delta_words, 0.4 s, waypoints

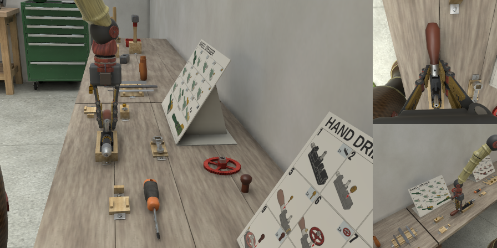R -230 423 1172, 0 100 -1, 98 0 17, 24. Base. Camera 1255, 1 34 94, 100 -4 0

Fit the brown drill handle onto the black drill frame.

R right 2 near 9 tipaway 0 close 24 B500500500
